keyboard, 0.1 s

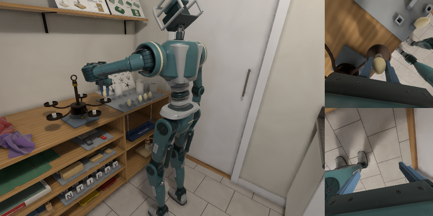R 278 940 1366, 0 100 0, 67 0 74, 110. L -406 456 1239, 0 100 1, 97 0 -23, 33. Base. Camera 1421, 2 41 91, 100 -5 0

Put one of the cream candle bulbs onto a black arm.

L> e6 x8
